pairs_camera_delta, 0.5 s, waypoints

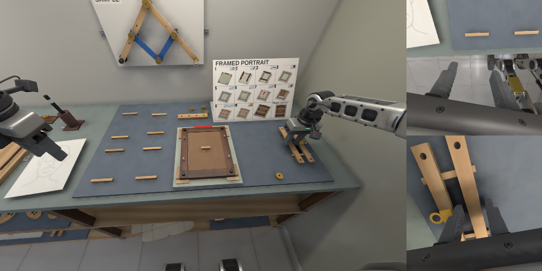R 381 28 633, 0 67 74, -100 4 -4, 34. L -377 43 359, 0 67 75, 98 15 -13, 52. Base. Head -3 48. Camera 525, 0 -67 -74

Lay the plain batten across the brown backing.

R: position x=+0 y=+4 z=+4 rotation rx=+0.4 ry=-0.1 rz=-0.1 grip=-34 | L: position x=+1 y=+0 z=-1 rotation rx=+0.5 ry=-0.2 rz=+0.0
